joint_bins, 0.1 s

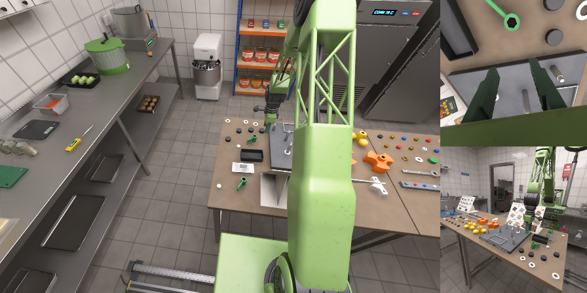R joints -3 47 111 -1 23 -90, 812 38 120, -1 0 -100, 100 7 -1, 48. Torso joints 816. Base. Camera 16 205 872, 64 9 -77, 13 -99 0

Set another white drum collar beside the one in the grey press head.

123 132 120 128 133 134 118 128 128 128 128
